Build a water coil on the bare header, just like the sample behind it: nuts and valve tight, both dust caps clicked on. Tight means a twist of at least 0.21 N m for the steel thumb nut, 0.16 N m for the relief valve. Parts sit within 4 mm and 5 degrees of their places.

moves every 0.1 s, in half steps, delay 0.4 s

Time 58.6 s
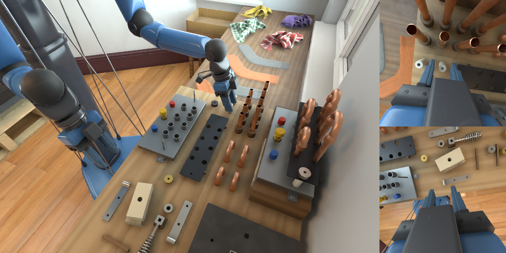C549 R441622331534593484458500409040e363591390 L535649404531594486458500409040e451586457

hold
L500500500
hold
hold
hold
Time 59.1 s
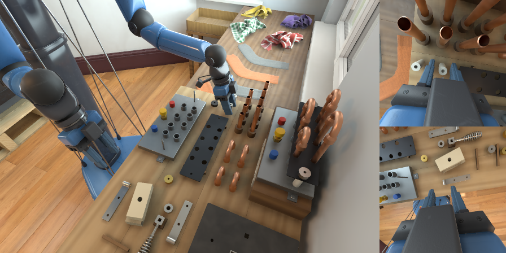C549 R441622331534593484458500409040e363591390 L535652404531594486459500409040e451586456

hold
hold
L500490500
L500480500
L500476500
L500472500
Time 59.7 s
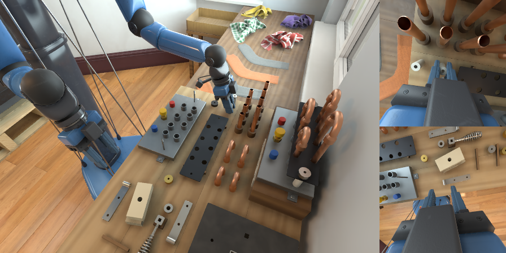C549 R441622331534593484458500409040e363591390 L535652404531594486459500409017e451586456

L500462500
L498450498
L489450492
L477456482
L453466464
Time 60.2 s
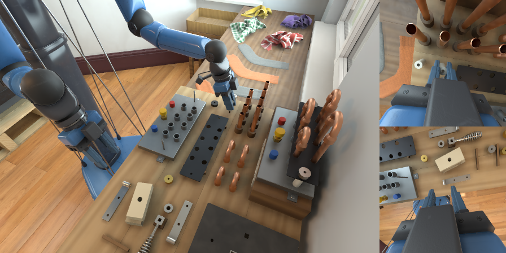C549 R441622331534593484458500409040e363591390 L535647404531594486459500409017e451587457

L431472449
L422478441
L418484441
L419486439
L421488439
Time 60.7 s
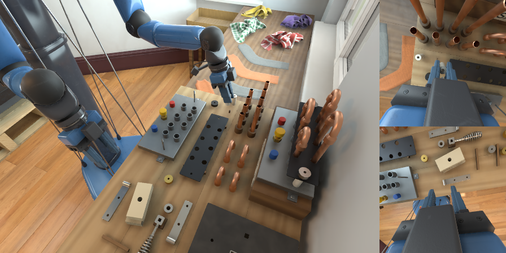C549 R441622331534593484458500409040e363591390 L530635400531594486459500409017e448587456

L420490441
L418490441
L421488439
L421486439
L422490441
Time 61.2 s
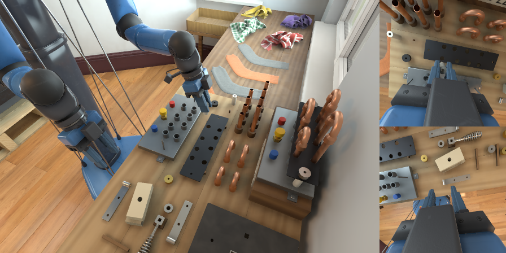C549 R441622331534593484458500409040e363591390 L508630383531594486459500409017e440588453

L426494444
L436498454
L447502461
L466514474
L482520487
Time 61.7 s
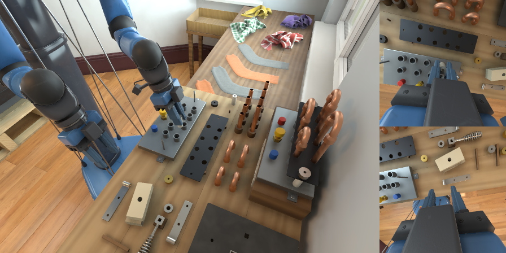C549 R441622331534593484458500409040e363591390 L485627366531594486459500409017e435587446

L493516495
L498508500
hold
L500500500
hold
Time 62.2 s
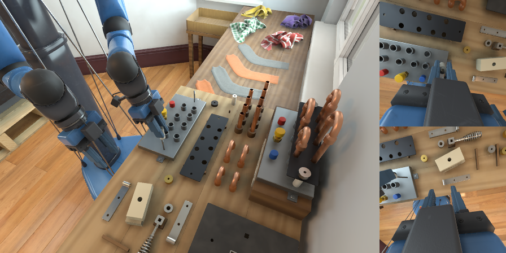C549 R441622330534593484458500409040e363591390 L473630357531594486459500409017e432586441

L500500500
hold
hold
L500494500
L500488500
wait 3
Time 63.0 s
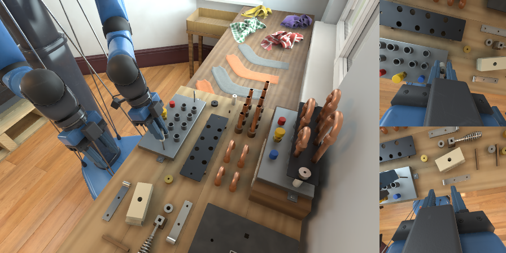C549 R441622331534593484458500409040e363591390 L473631357531594486459500409017e432586441

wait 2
L500502500
L500506502
L500512502
L500520500
L500528500
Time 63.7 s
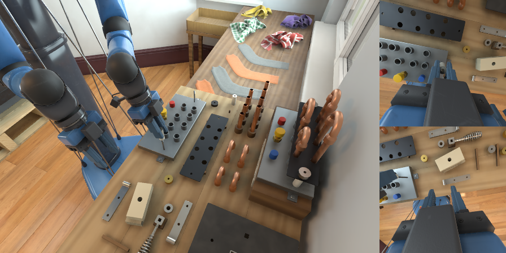C549 R441622331534593484458500409040e363591390 L473630357531594486459500409017e432586441

L500534500
L500542500
L500546500
L500542500
L500534500
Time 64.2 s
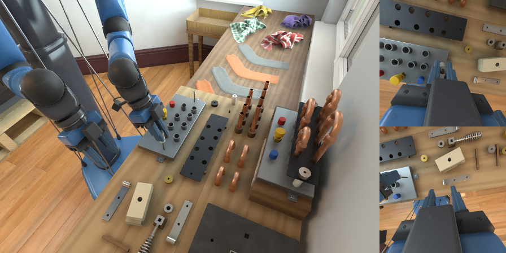C549 R441622331534593484458500409040e363591390 L473634357531594486459500409017e432586442

L500518500
hold
hold
hold
L500504502500500500517
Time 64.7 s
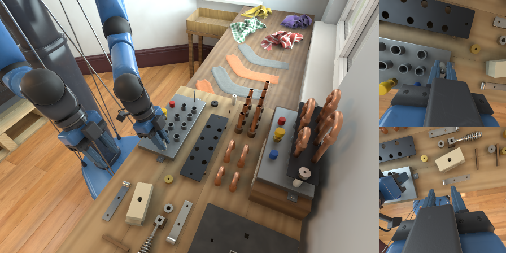C549 R441622331534593484458500409040e363591390 L473646357531594486459500409017e432586442

hold
hold
hold
hold
hold
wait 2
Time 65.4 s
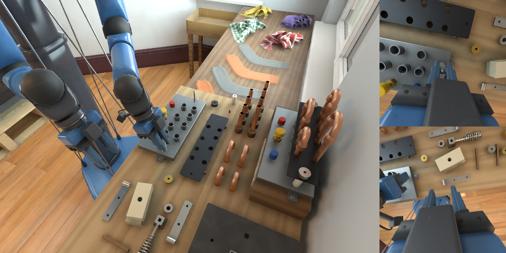C549 R441622331534593484458500409040e363591390 L473646357531594486459500409022e432586442

hold
L500472500
L500442500500500500506
L502416500
L505406505
L523424520
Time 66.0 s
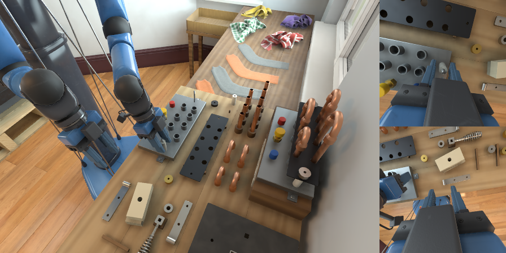C549 R441622331534593484458500409040e363591390 L473646357531594486459500409034e432586442

L546452540
L566482557
L578502569
L584512572
L582512572
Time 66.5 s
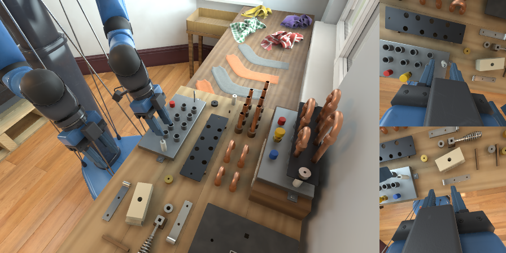C549 R441622330534593484458500409040e363591390 L477625360531594485459499409040e433586442

L580512569
L580512569
L580512571
L580512571
L582512572
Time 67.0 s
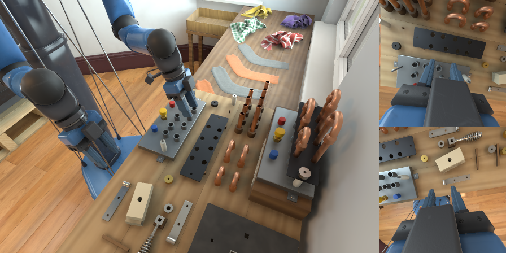C549 R441622331534593484458500409040e363591390 L498626379531594485459499409040e437589452

L582510572
L580510571
L578512569500502498500
L573522564
L564534555
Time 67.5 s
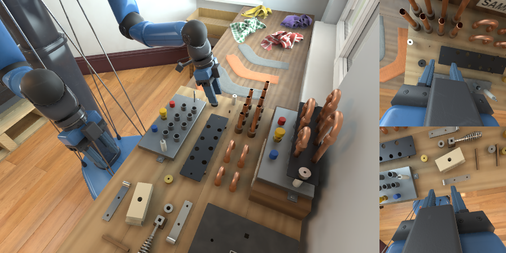C549 R441622331534593484458500409040e363591390 L521629399531594485459499409040e442589458

L539542533
L516542515
L503526505
hold
hold
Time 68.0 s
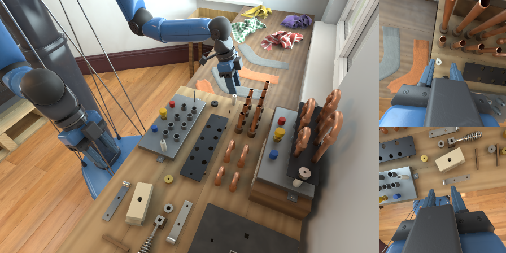C549 R441622331534593484458500409040e363591390 L540636416531594485458499409040e450587461

hold
L500524500
L500548500
L498552500
L498542498500498500500
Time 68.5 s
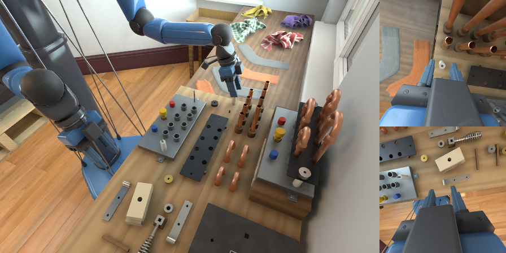C549 R441622331534593484458500409040e363591390 L541641417531594485458500409040e451587461

L500524500
L500506500500500500500
hold
L500500500500500500460
hold
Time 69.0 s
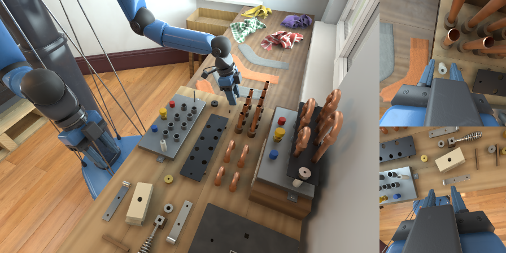C549 R441622331534593484458500409040e363591390 L541652417531594486459500409040e452587461

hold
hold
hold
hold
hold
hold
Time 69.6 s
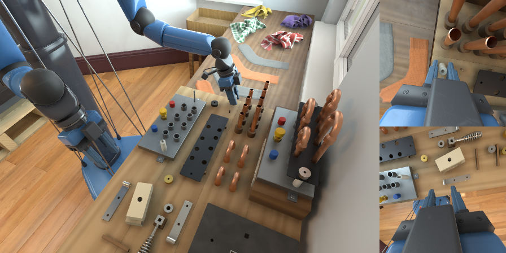C549 R441622331534593484458500409040e363591390 L541652417531594486459500409018e452587461

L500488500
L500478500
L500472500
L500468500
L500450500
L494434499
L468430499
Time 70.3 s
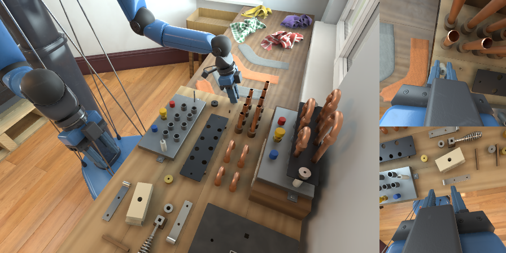C549 R441622331534593484458500409040e363591390 L541650417531594486459500409017e452587461

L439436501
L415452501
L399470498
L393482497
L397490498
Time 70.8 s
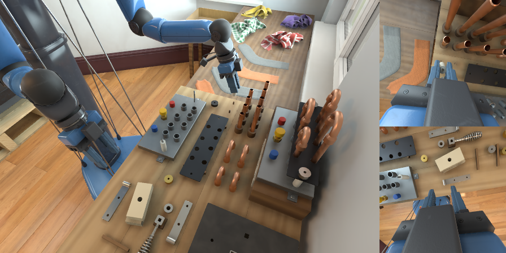C549 R441622331534593484458500409040e363591390 L536634417531594486459500409017e446589463

L411498500
L427506501
L452516498
L474524498
L488518500
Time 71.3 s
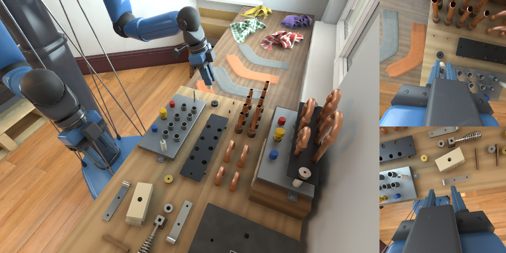C549 R441622331534593484458500409040e363591390 L512627416532594486459500409017e431593469

L496510501
hold
L500502500
hold
hold
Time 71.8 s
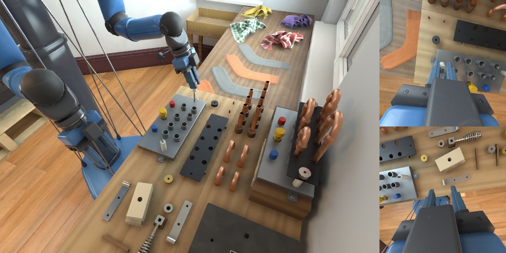C549 R441622331534593484458500409040e363591390 L500630416531594486459500409017e423593475

hold
L500490500
L500482500
L500488500502500502500
L500498500501500504500
hold
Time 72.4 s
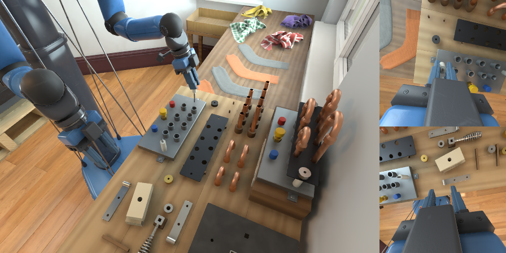C549 R441622331534593484458500409040e363591390 L500631416531594486459500409017e423593475

L500500498500500502500
L500500500
hold
hold
hold
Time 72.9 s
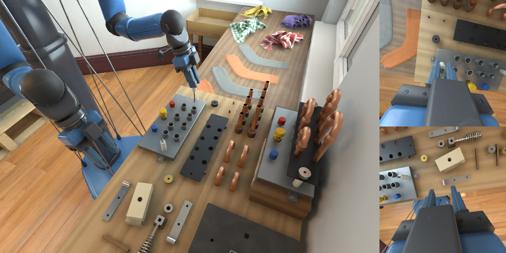C549 R441622331534593484458500409040e363591390 L500629416529595486459499409017e424593474

L500500500
L502504500
L502512500
L500520500
L500528500
L500534500
L500542500
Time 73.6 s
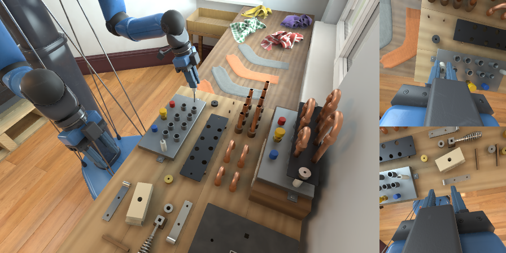C549 R441622331534593484458500409040e363591390 L500630416529595486459499409017e424593474

L500548500
L500544500
L502534500
L500518500
hold
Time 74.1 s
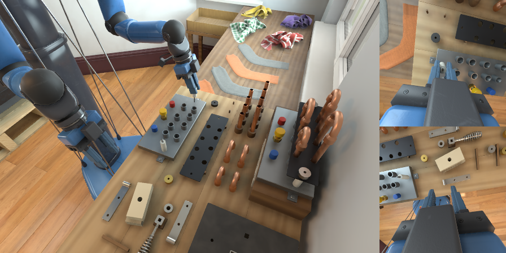C549 R441622331534593484458500409040e363591390 L500638416529595486459499409017e423593475

hold
L502504500500500500517
hold
hold
hold
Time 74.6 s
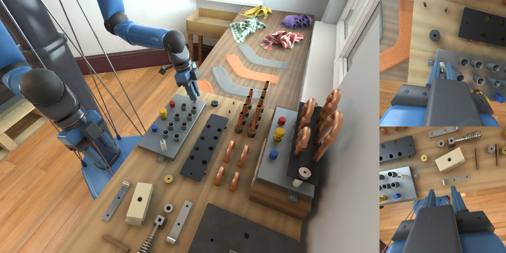C549 R440622331534593484458500409040e363591390 L500645416529595486459499409017e422593476

hold
hold
hold
hold
hold
R509486506498492502540 L498476500
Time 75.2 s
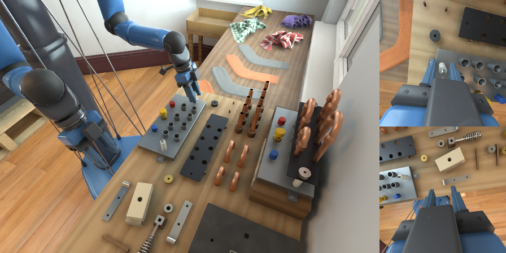C549 R441622331534593484458500409040e363591390 L501646416529595486459499409034e422593476

R522476512497482506540 L500450502500500500506
R547484522494470511540 L500430510
R570500533491460517540 L501420522500500498500
R583512539491452519540 L501430547
R588518542491448519527 L499450573500500498500
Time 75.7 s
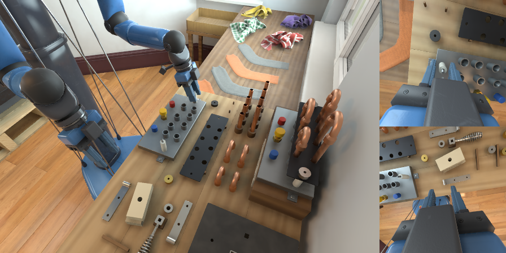C549 R441621331534593484460499408040e364592389 L500643416529595486459499409034e422593476

R588520544493446517500 L498462589498500498500
R586520546493446517500 L498468593498500498500
R586522544495446517500 L498470593500500498500
R588522542498448516500 L498474591501500496500
R588522542498448514500 L499484583
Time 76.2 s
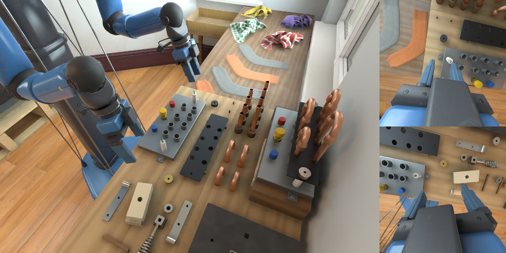C549 R460621340525596488499488401094e378593377 L500625426531594486458500409040e419593478

R587522542500446514500 L499496571500500498500
R587524542502444514500 L499516546
R585526542502446512500 L500528524
R577534536502448511500 L500522510
R566542531502454511500
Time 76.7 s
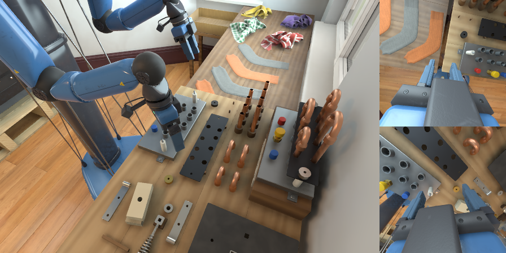C549 R487628354512599494555488417094e406588372 L500618453533593484458500409040e407592479

R541544521503466507500
R517538509504478503500
R504524501502490500500
hold
L498500500
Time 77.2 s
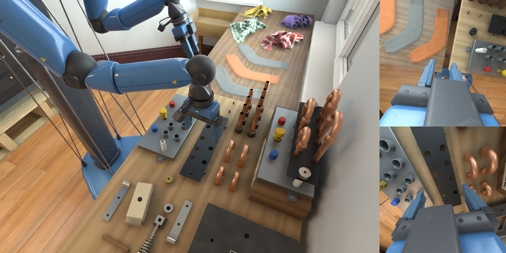C549 R506637363502600499586498449094e426579372 L500622458534593484458500409040e405591478

hold
R500502500 L500500500
R500516500
R500532500
R500542500
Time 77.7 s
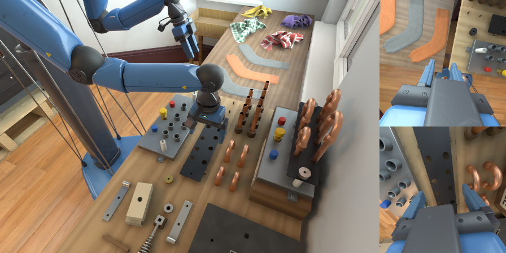C549 R509642364500600500591500458094e429576372 L500622457534593484458500409040e405591478

R500546500
R500540500
R500530500
R500516500
hold
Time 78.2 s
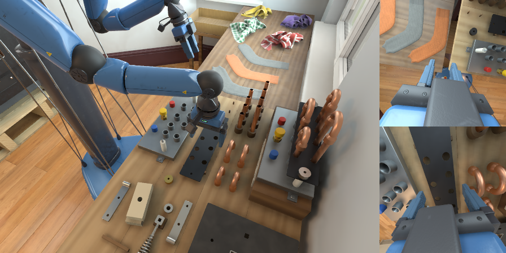C549 R509648364500600500591500458094e430576372 L500622457534593484458500409040e404591478

hold
R498500500500500500460
R498500500500500500460
R500498500500500500460
R500498500
hold
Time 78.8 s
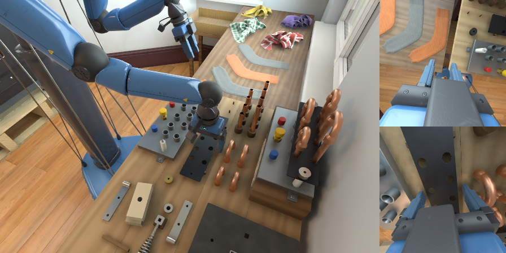C549 R509655364500600500591500458094e432574372 L500622457534593484458500409040e405591478

hold
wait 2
R500500500500500500460
R500500500500500500490
R500500500500500500490
R500500500500500500490
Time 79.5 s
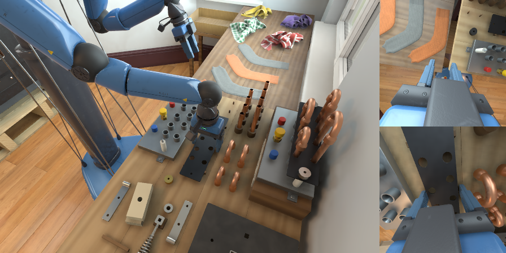C549 R509655364500600500591500458073e432574372 L500622457534593484458500409040e405591478

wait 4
R500486500
R500470500
R502448500
R498428502
R486422514
R473426528
R454446545
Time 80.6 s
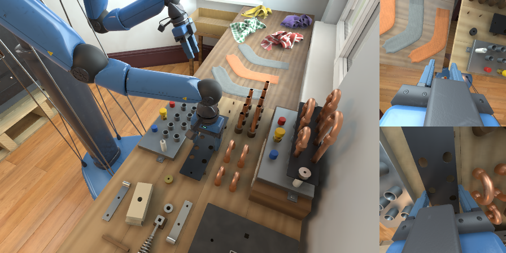C549 R509653364500600500591500458072e431575372 L500622457534593484458500409040e405591478

R442466560
R437482565
R437490563
R445498556
R456504546500500500500
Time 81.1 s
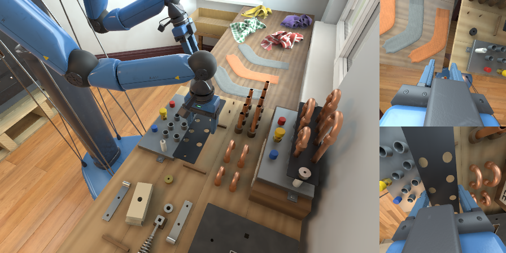C549 R503635370501600500591499458072e423581375 L500622457534593484458500409040e405591478

R471514528
R486522514
R495516505
R500506502
hold
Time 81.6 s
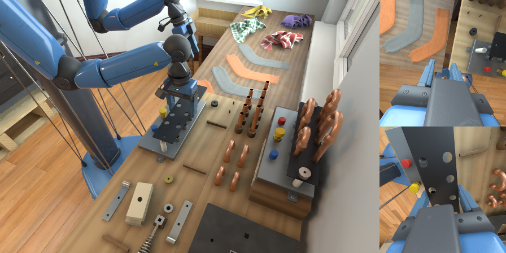C549 R487633385501600500591499458072e409587380 L500622457534593484458500409040e405591478

hold
R498498500
hold
hold
hold
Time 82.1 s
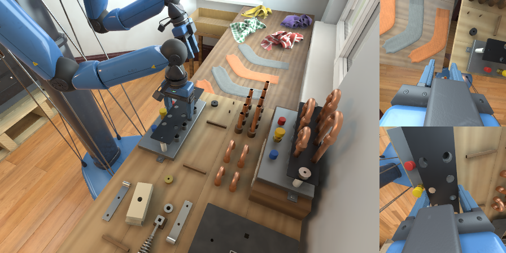C549 R486637387500600500591500458072e406588380 L500622457534593484458500409040e405591478

R500498502
R500502502
R498508500
R498514500
R500518500
R498518500
R500508500
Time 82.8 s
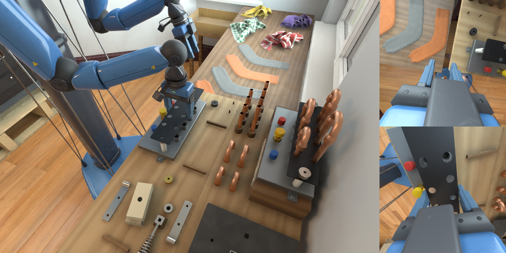C549 R486638387500600500591500458072e406588380 L500622457534593484458500409040e405591478

hold
hold
R498504500500500500514
hold
hold
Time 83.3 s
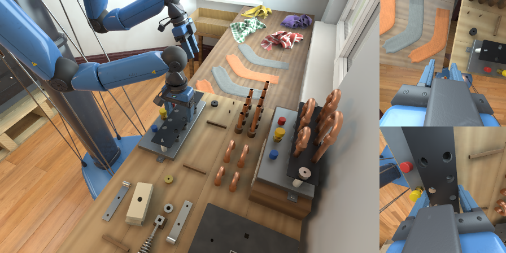C549 R485642387500600500591499458072e406588380 L500622457534593484458500409040e405591478

hold
hold
R500500500
hold
hold
R500474502500506500460
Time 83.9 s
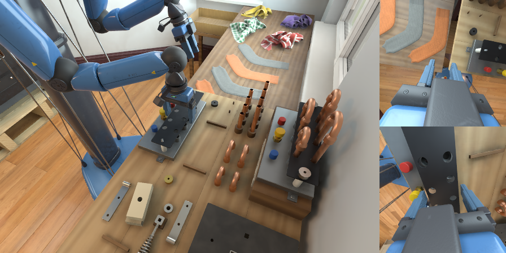C549 R485643387500600500591499458086e406589380 L500622457534593484458500409040e404591478

R500448498500514498460
R501434482498522498460
R500438464498530498460
R500462435499534496468
R498490413499534496500
R497506402501534496500
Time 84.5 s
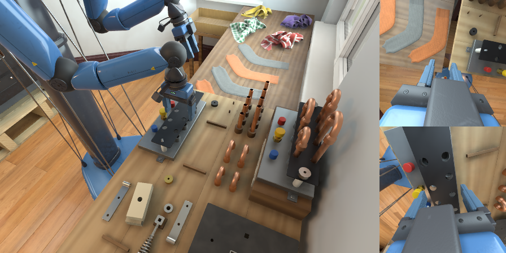C549 R485637387501600500588499453081e406588380 L500622457534593484458500409040e405591478

R498508398501536496500
R497508400499536496500
R499508403499536496500
R497510402499536496500
R497510400501536496500
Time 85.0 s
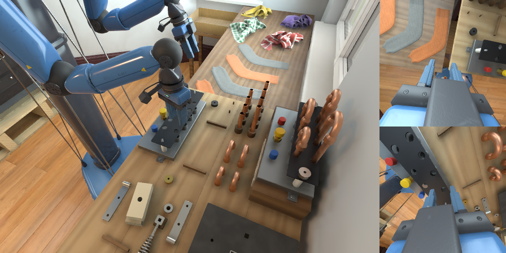C549 R485629368505600499570496429034e405589375 L500622457534593484458500409040e405591478

R499508401501536496500
R499508401499536494500
R497508402501536494500
R497508402501534496500
R497508400501534496500
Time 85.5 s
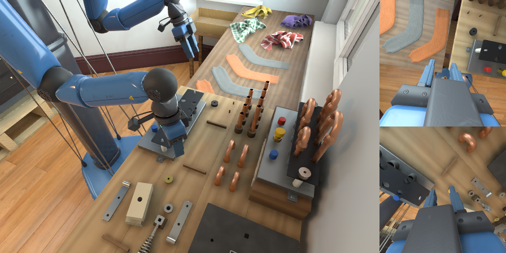C549 R485632341507600497541494409034e406588368 L500622458534593484458500409040e404591478

R497508400501536494500
R499506403501536494500
R499506403501536494500
R499508403501536494500
R499508405501534494500
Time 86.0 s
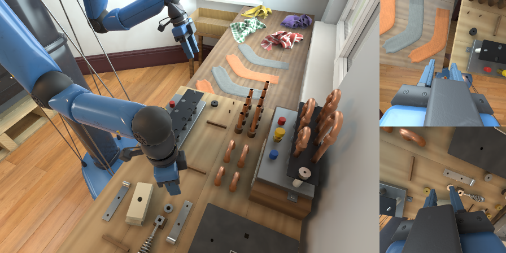C549 R484634313510599496508495400034e411584357 L500622457534593484458500409040e404591478

R497510417503530494500
R499512431503526494500
R499520453501518496500
R500524476500512498500
R499518492
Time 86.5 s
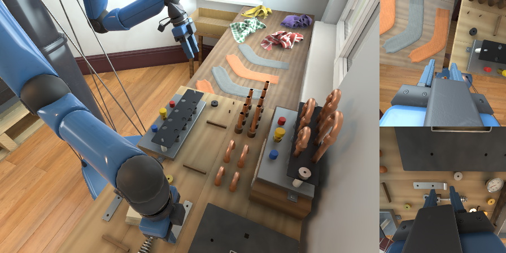C549 R484637286514599494474497404034e416576343 L500622457534593484458500409040e404591478

R500508498498502500500
hold
hold
R500500500
hold
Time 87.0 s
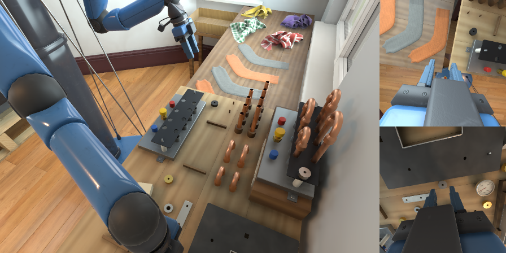C549 R484642275516599493459500409034e419570335 L500622457534593484458500409040e404591478

hold
hold
R500526502
R500550502
R502556502
